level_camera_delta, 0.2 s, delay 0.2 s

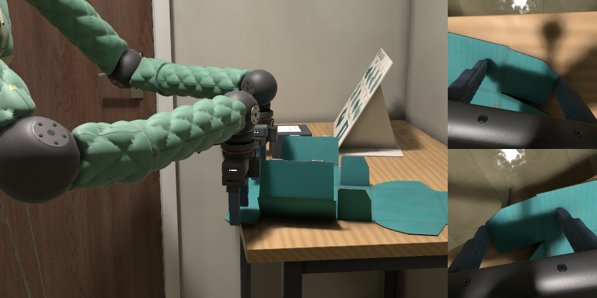R 24 449 1253, 1 100 5, 20 -5 98, 91. L 79 447 1537, -1 100 -6, 20 6 98, 91. Base. Camera 471, 0 25 97, 100 2 0

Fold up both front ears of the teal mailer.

R502462513518500496499 L497463487481500504499 B500500500
